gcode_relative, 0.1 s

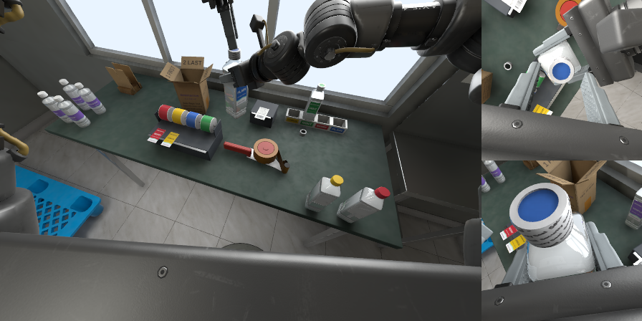R 609 64 1158, 60 63 -50, 72 -69 0, 53. L 597 55 1257, 1 -21 -98, -100 -5 0, 49. Base. Camera 123 5 1425, 56 4 -83, 6 -100 0

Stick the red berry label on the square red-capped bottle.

T1 G91 G1 X1.0 Y-4.1 Z-1.0 A0.0 B0.0 C0.0 S43.7
T2 G91 G1 X0.0 Y14.0 Z8.4 A-0.5 B-0.4 C5.2 S45.5
